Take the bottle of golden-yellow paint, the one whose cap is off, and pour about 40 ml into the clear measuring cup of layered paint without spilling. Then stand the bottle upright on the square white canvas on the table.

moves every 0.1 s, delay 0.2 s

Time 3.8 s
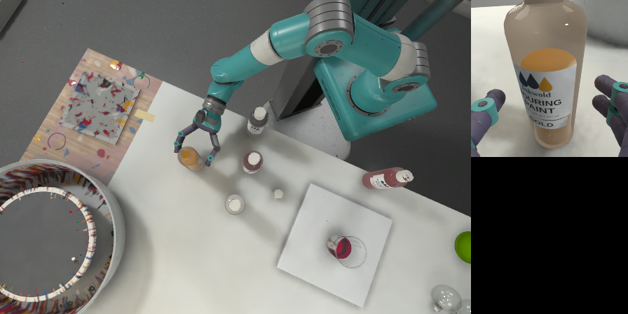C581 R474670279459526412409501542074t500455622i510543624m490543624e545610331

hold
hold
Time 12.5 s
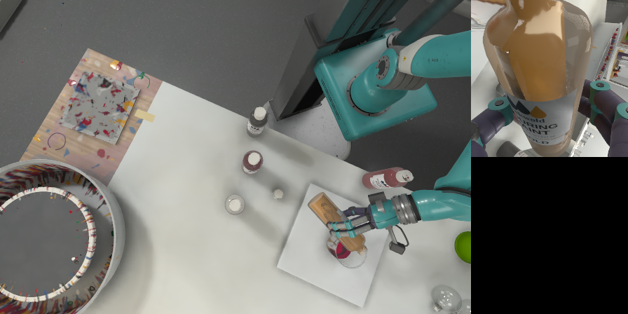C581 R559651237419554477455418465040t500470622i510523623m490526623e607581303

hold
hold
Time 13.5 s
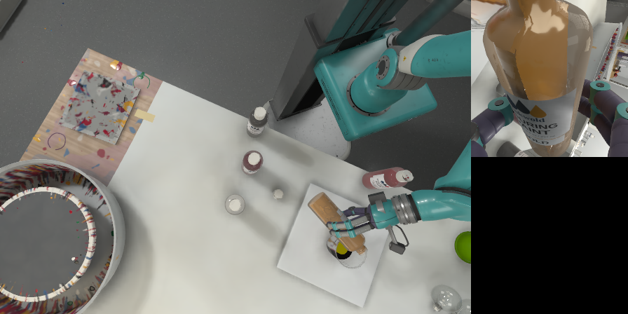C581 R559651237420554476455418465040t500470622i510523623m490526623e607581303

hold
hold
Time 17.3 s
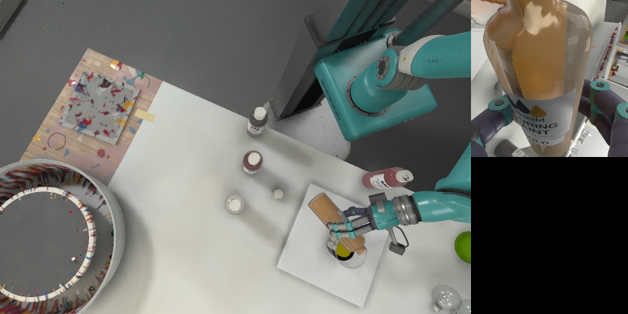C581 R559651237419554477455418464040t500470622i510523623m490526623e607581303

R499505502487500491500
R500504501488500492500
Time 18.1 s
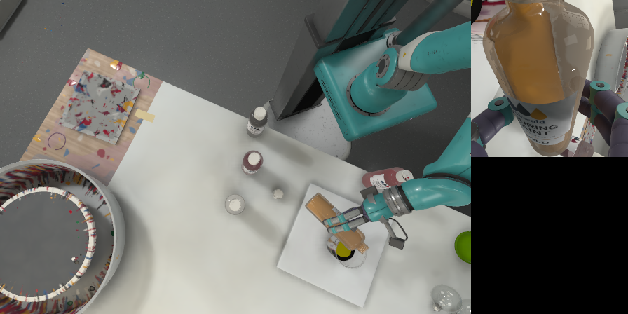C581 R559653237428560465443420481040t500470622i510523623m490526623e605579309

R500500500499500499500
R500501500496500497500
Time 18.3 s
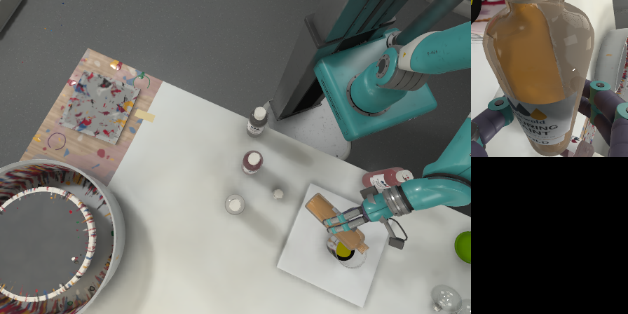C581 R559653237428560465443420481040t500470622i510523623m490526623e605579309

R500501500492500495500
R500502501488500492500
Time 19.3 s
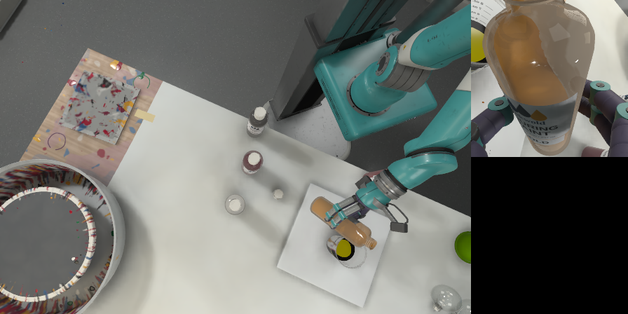C581 R563653238445559441422439513040t500470622i510523623m490526623e605577319

R521491496486509491500
R521492496487511492500
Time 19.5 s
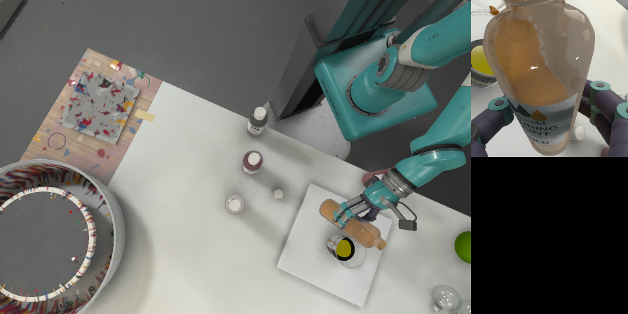C581 R567651237446557438418448523040t500470622i510523623m490526623e606576321

R521493495488512492500
R520494495488512493500
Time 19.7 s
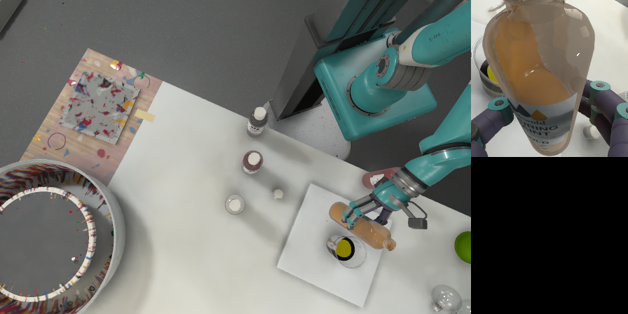C581 R573649236445553436417458537040t500470622i510523623m490526623e607576322

R519495495488513495500
R519497495489514496500
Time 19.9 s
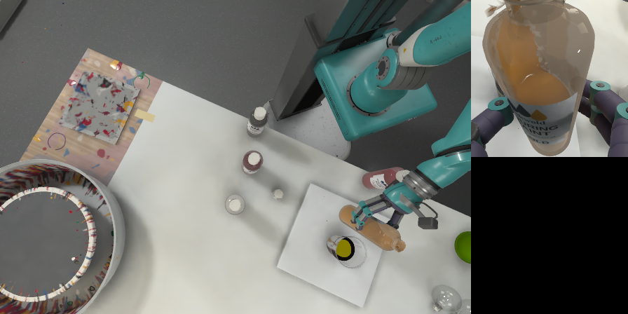C581 R576648235443552436418465545040t500470622i510523623m490526623e608576322

R519500494489514496500
R518503493488514497500
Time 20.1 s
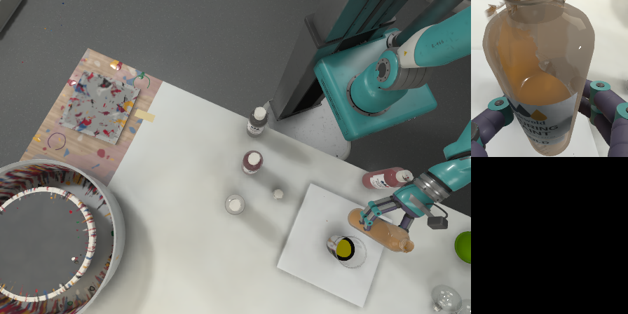C581 R580647234438548438422472556040t500470622i510523623m490526623e609576320

R517505492488514498500
R516510492489515499500
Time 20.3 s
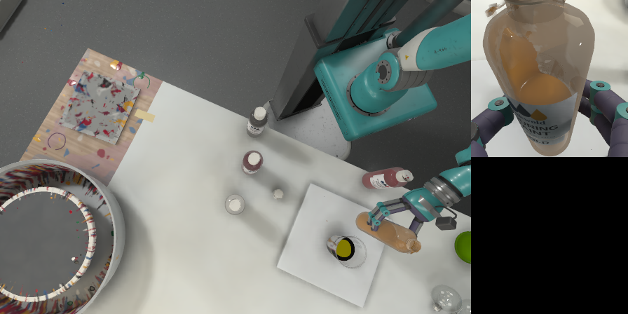C581 R585647232431544442430481569040t500470622i510523623m490526623e613578313

R516515491489514499500
R518524489490512500500
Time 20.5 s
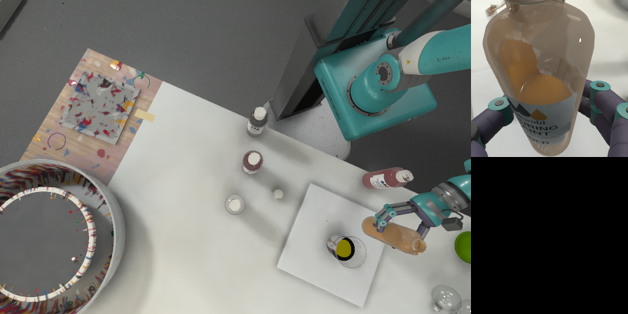C581 R588648231427540445436486575040t500470622i510523623m490526623e614579310

R518531488491509501500
R515532489495505500500
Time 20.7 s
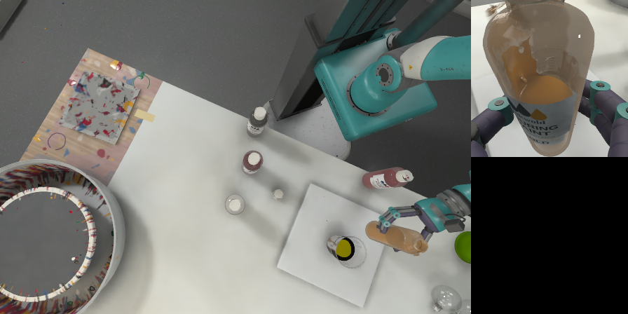C581 R591652229422537450444493582040t500470622i510523623m490526623e618582302

R511527492
R507519496
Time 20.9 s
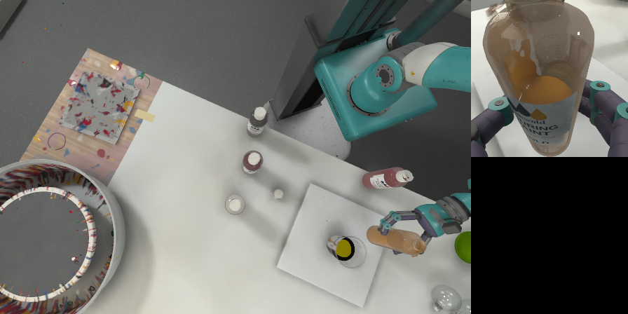C581 R596661226418533453449498586040t500470622i510523623m490526623e626590290

R504512498
R502507499
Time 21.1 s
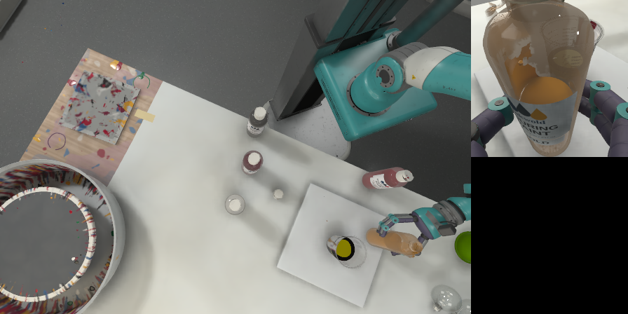C581 R597665225418533453450498586040t500470622i510523623m490526623e628593287

R500504500
R500503500
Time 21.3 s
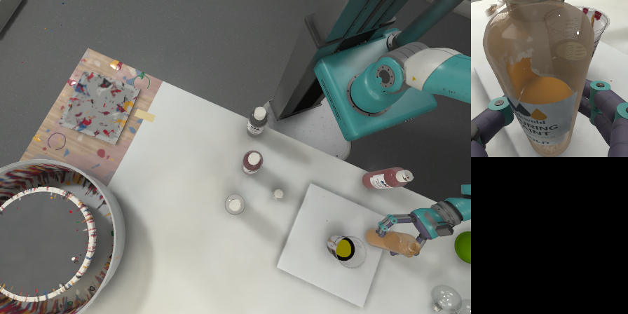C581 R598667225418533453450498586040t500470622i510523623m490526623e628594287

hold
R500501500
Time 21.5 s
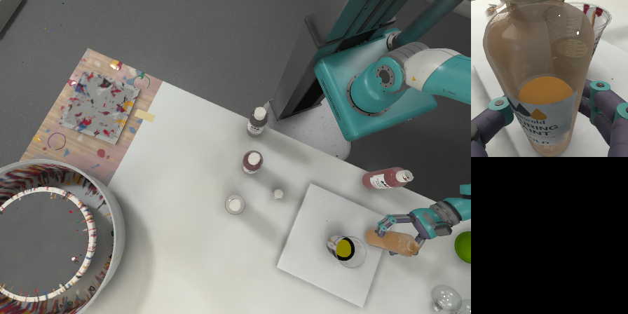C581 R598668225418533453449498586040t500470622i510523623m490526623e629595286

hold
hold
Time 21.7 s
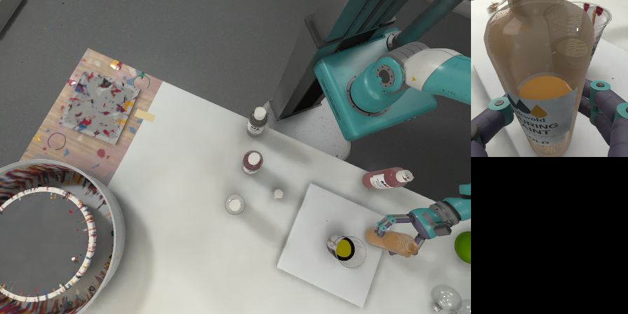C581 R598668225418533453449498586040t500470622i510523623m490526623e629595286

hold
R500500500
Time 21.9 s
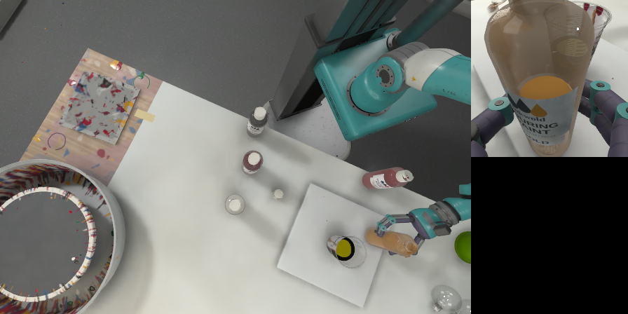C581 R598668225418533453449498586040t500470622i510523623m490526623e628595286

hold
hold
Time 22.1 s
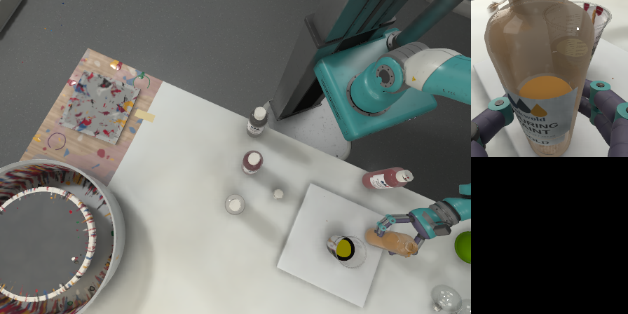C581 R598668225418534453449498586040t500470622i510523623m490526623e628595286

hold
hold
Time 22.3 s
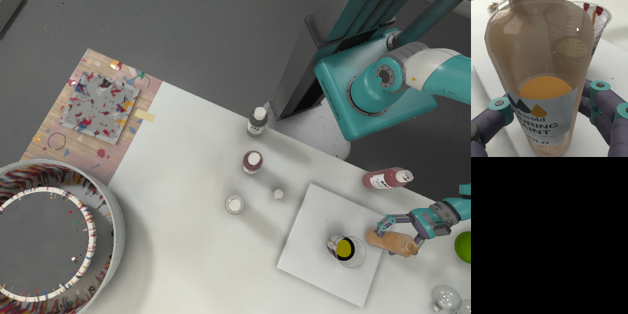C581 R598668225418534453449498586040t500470622i510523623m490526623e628595286

hold
hold
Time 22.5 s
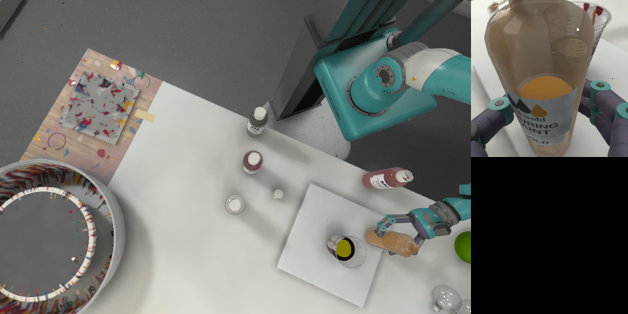C581 R598668225418534453449498586040t500470622i510523623m490526623e628595286

hold
Rt500510498i500493498m500492498
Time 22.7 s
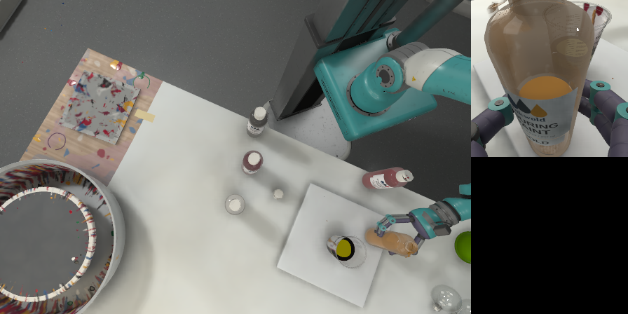C581 R598668225418534453449498586040t500470622i510523623m490526623e628595286

Rt500503500i500498500m500498500
Rt500499500i500501500m500501500
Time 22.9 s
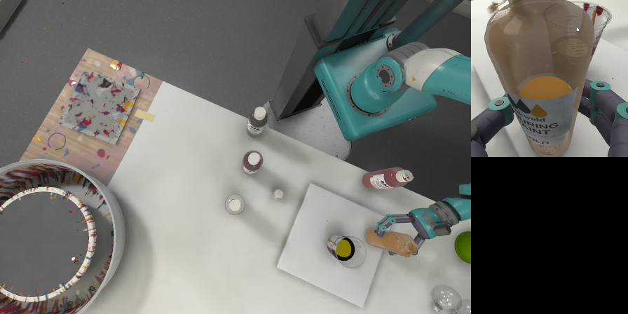C581 R598668225418534453449498586040t500470622i510523623m490526623e628595286

Rt500498500i500502500m500502500
Rt500497500i500503500m500503500
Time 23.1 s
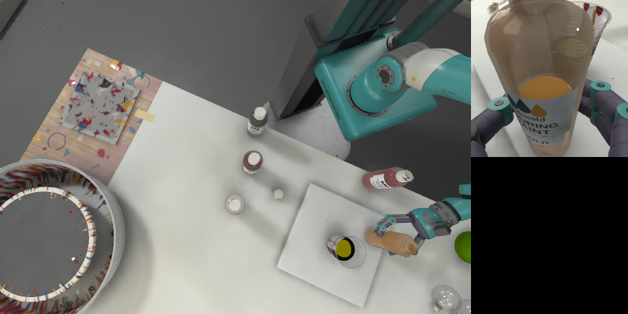C581 R598668225418534453449498586042t500469622i510524623m490527623e628595286

Rt500496500i500505500m500505500
Rt500487500i500518500m500513500
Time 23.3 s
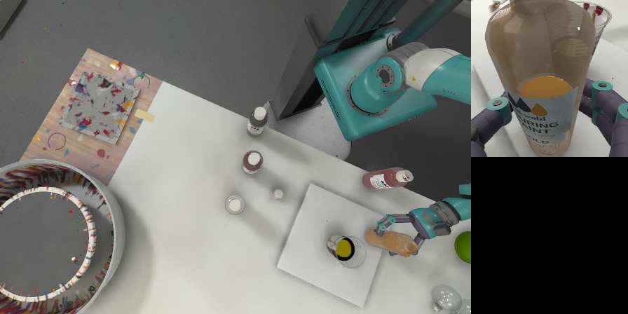C581 R598668225418534453449498586044t500468622i510525623m490528623e628595286

Ri500519500m500514500
Rt500491500i500514500
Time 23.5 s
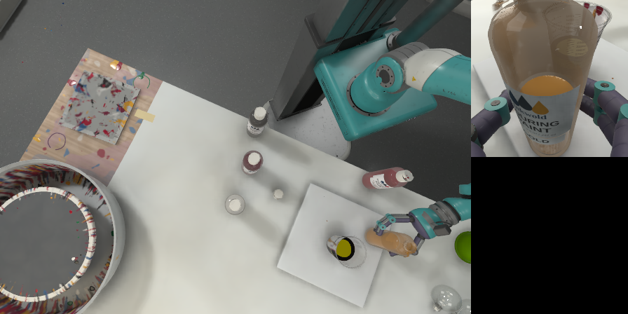C581 R598668225418534453449498586049t500466622i510528623m490531623e628595286

hold
hold
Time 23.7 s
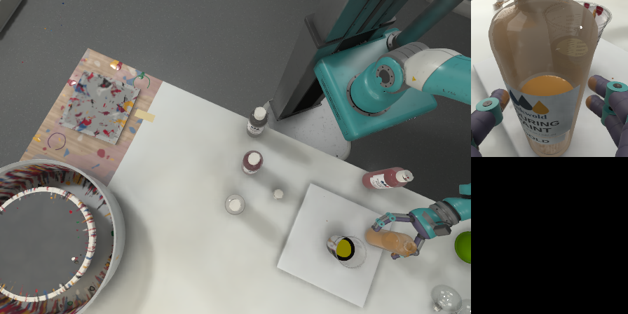C581 R598668225418534453449498586068t500457622i510541624m490540624e628595286

hold
R501499501
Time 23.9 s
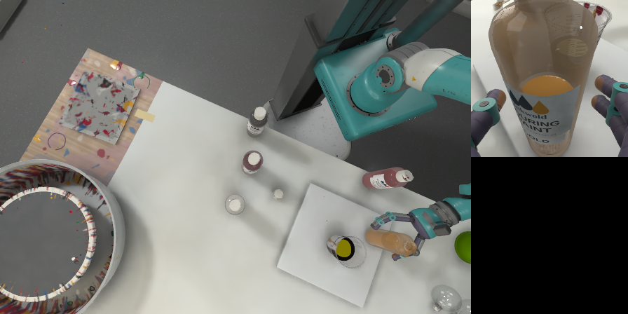C581 R598668225418534453449498586073t500456622i510544624m490543623e628595286

R508497504
R516493509
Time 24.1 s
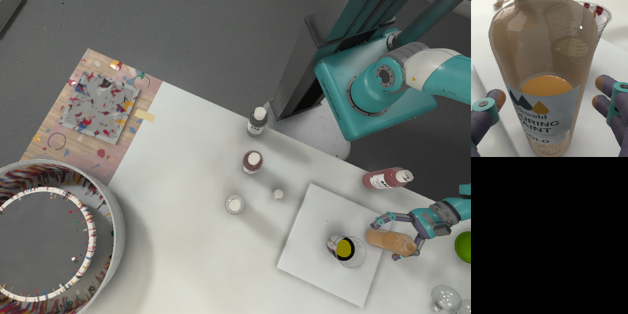C581 R598668225418534453449498586073t500456622i510544624m490543623e628595286

R523486513
R526480516
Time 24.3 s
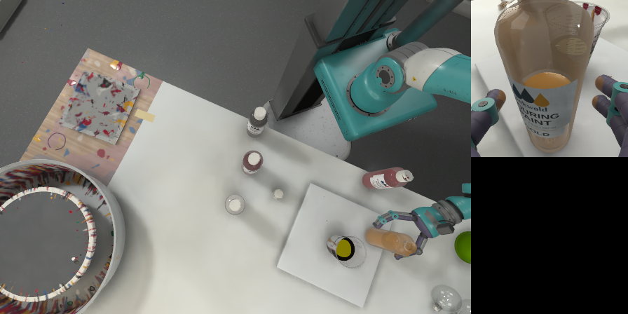C581 R600667226418534453449498586074t500456622i510544624m490543623e629594287

R527476516
R524475513
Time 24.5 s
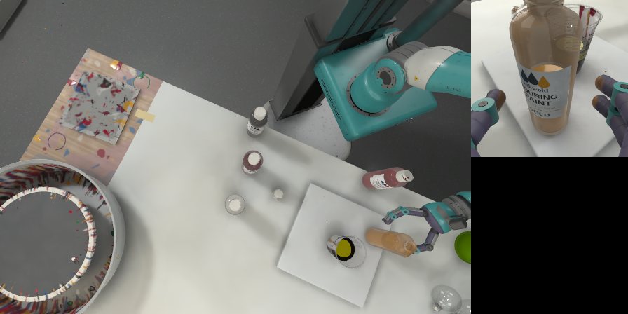C581 R605663229419534453449498586074t500456622i510544624m490543623e631593290

R517478509
R510484506
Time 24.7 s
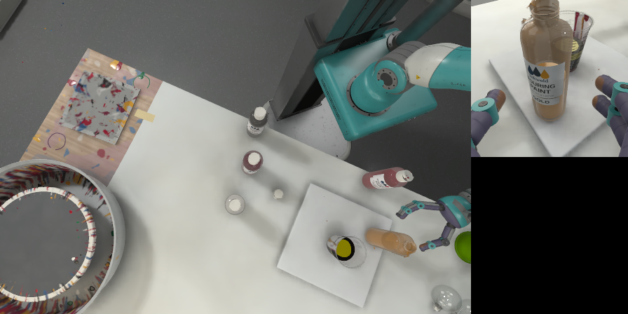C581 R611658233419534453449498586074t500456622i510544624m490543623e632590294

R504492503
R501497500
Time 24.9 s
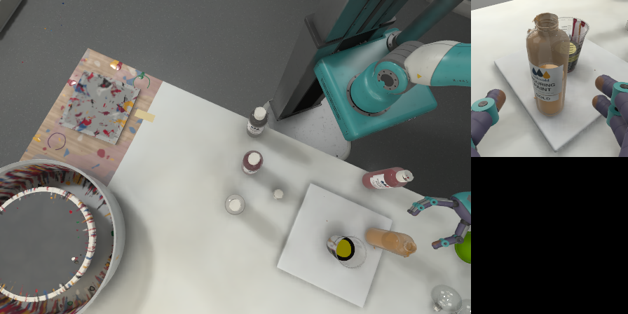C581 R614654234419534453449498586074t500456622i510544624m490543623e633588298

hold
hold
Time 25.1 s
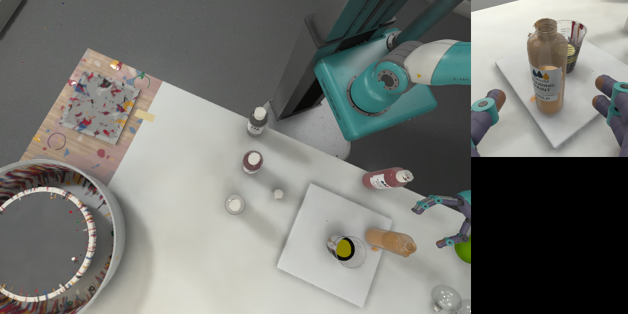C581 R615652235419534453449498586074t500456622i510544624m490543623e633587299

hold
hold
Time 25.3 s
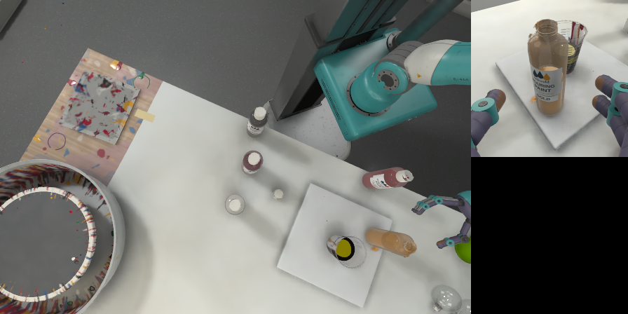C581 R615652235418534453449498586074t500456622i510544624m490543623e633587299

hold
hold
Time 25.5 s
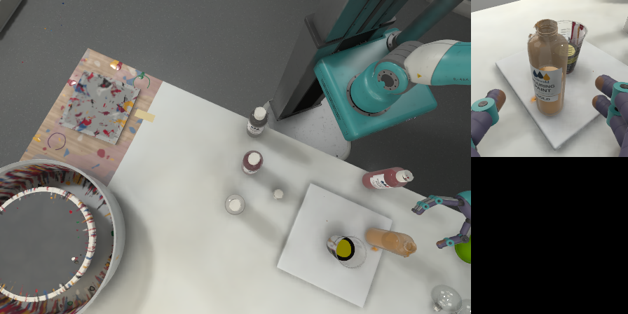C581 R615652235418534453449498586074t500456622i510544624m490543623e633587299

hold
hold
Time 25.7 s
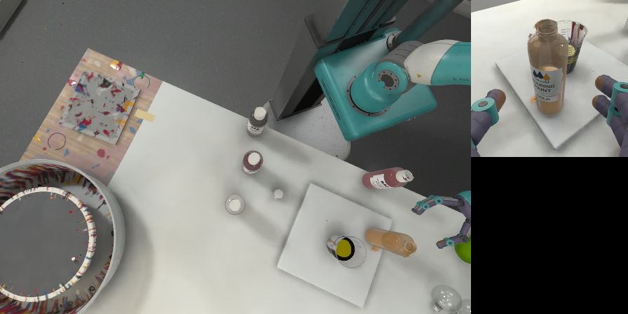C581 R615652235418534453449498586074t500456622i510544624m490543623e633587299

hold
hold
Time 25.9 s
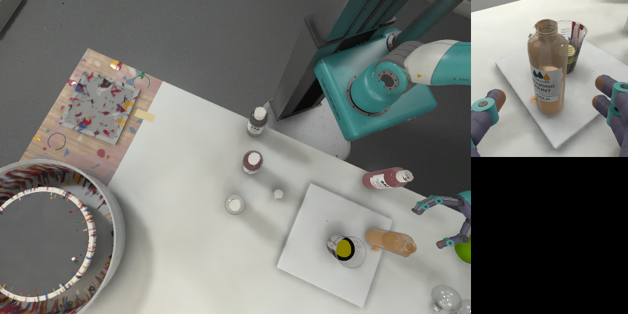C581 R615652235418534453449498586074t500456622i510544624m490543623e633587299

hold
hold
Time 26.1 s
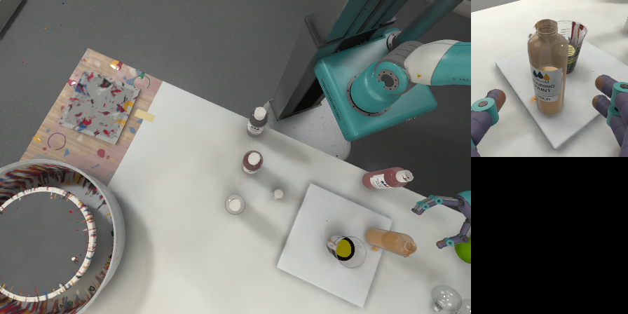C581 R615652235418534453449498586074t500456622i510544624m490543623e633587299

hold
hold
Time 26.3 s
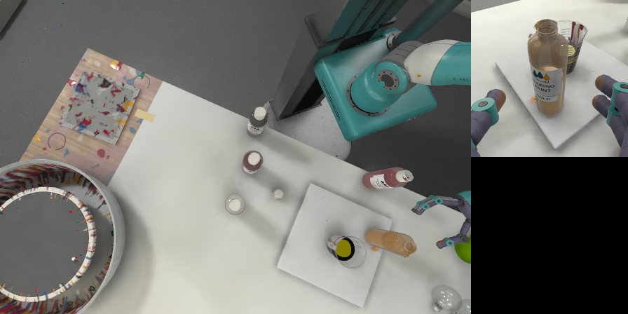C581 R615652235418534453449498586074t500456622i510544624m490543623e633587299

hold
hold
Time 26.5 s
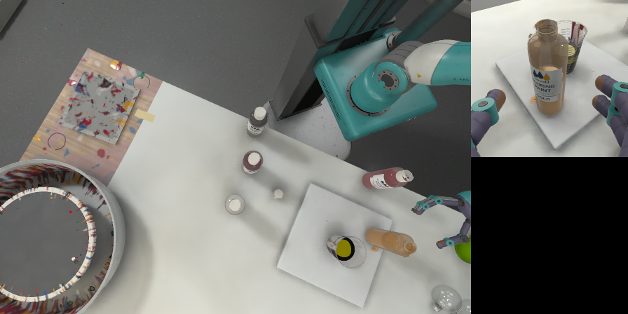C581 R615652235418534453449498586074t500456622i510544624m490543623e633587299

done
